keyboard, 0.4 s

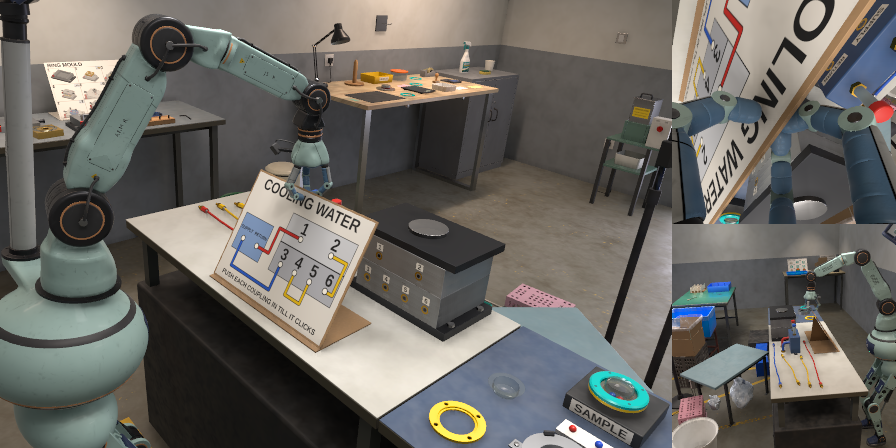R -32 507 1308, 4 100 3, 73 -5 68, 11, tips 0 -29 133, 6 0 132, -6 0 132. Base. Camera 1612, 3 40 91, 100 -7 0

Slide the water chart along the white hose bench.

> a60 w52 x4 thumb 0 2 -1 index -3 -2 -2 middle 3 -2 -2
